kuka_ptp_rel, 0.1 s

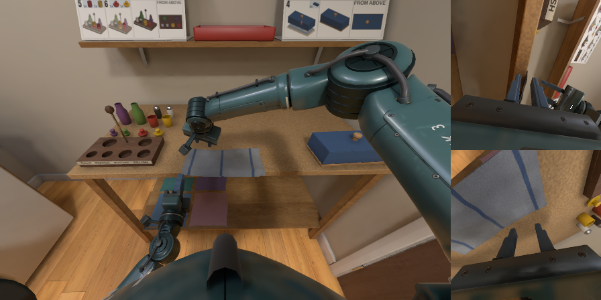R joints 108 -2 -116 80 80 -58 -75, 560 80 121, 53 9 -84, 21 95 23, 38. L joints -15 19 -30 119 -77 -36 172, 444 157 39, 100 2 4, -4 -1 100, 21. Torso joints 295. Base. Head 0 41. Camera 113 0 471, 75 0 -66, 0 -100 0

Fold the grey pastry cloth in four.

R: PTP_REL {A1 -1.70, A2 -2.69, A3 0.41, A4 -5.22, A5 1.83, A6 -1.15, A7 -5.59}
L: PTP_REL {A1 0.32, A2 -0.06, A3 0.03, A4 -0.22, A5 0.27, A6 0.05, A7 -0.15}
